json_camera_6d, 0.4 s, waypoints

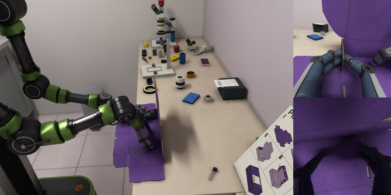R 11 179 1030, 45 78 44, -2 50 -86, 95, tips 0 -57 146, 12 55 147, -12 56 146. L 1 82 1151, 100 9 -2, -6 53 -85, 0, tips 0 8 145, 12 -7 145, -12 -8 147. Base. Camera 1482, -8 -84 -53
{"right": {"position": [0.011, 0.179, 1.030], "rotation": [0.891, -0.382, -0.244, -0.021, 0.502, -0.864], "gripper": 0.095, "thumb": [0.000, -0.057, 0.146], "index": [0.012, 0.055, 0.147], "middle": [-0.012, 0.056, 0.146]}, "left": {"position": [0.001, 0.082, 1.151], "rotation": [0.066, -0.845, -0.530, -0.065, 0.526, -0.848], "gripper": 0.000, "thumb": [0.000, 0.008, 0.145], "index": [0.012, -0.007, 0.145], "middle": [-0.012, -0.008, 0.147]}, "base": [0.000, 0.000, 0.000]}

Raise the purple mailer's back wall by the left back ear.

{"right": {"position": [0.004, 0.163, 0.998], "rotation": [0.908, -0.321, -0.270, -0.061, 0.535, -0.842], "gripper": 0.093, "thumb": [0.000, -0.057, 0.146], "index": [0.012, 0.055, 0.147], "middle": [-0.012, 0.051, 0.148]}, "left": {"position": [0.002, 0.087, 1.154], "rotation": [0.080, -0.845, -0.529, -0.067, 0.525, -0.848], "gripper": 0.000, "thumb": [0.000, -0.004, 0.139], "index": [0.012, 0.002, 0.141], "middle": [-0.012, 0.003, 0.142]}, "base": [0.000, 0.000, 0.000]}
